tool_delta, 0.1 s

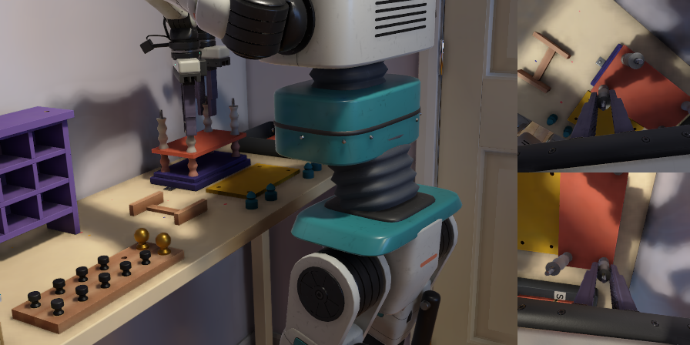R -147 368 1766, 0 100 0, -85 0 52, 22. L -172 369 1566, 0 100 0, -22 0 98, 23. Base. Camera 510, -1 29 96, 100 4 0

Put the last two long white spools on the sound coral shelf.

R500500501500500500530 L500500500500500500529 B500500500
